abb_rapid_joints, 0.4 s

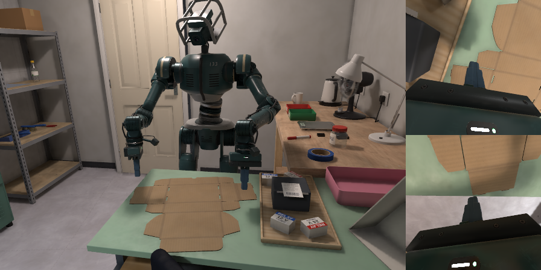R joints 46 11 -27 64 26 -95 91, 593 -187 903, 13 3 -99, 94 31 13, 0. L joints 59 24 -52 53 47 -75 33, 651 254 910, 28 1 -96, 20 -98 5, 0. Torso joints 484. Base. Camera 1531 297 1393, -93 -20 -31, -20 98 -3
T_ROB_R: MoveAbsJ [45.8,11.0,-26.6,64.3,26.0,-95.5,90.5], vmax, fine, tool0;
T_ROB_R: g_MoveTo 0.0;
T_ROB_L: MoveAbsJ [58.9,23.8,-52.3,53.5,47.5,-75.2,32.9], vmax, fine, tool0;
T_ROB_L: g_MoveTo 0.0;
Set_torso [484.1];
Set_base [0.0,0.0,0.0];

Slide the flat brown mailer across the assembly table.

T_ROB_R: MoveAbsJ [48.0,6.7,-27.8,61.3,25.3,-102.7,98.9], vmax, fine, tool0;
T_ROB_L: MoveAbsJ [58.9,23.9,-52.3,53.6,47.5,-75.3,32.8], vmax, fine, tool0;
Set_torso [483.2];
Set_base [0.0,0.1,0.0];
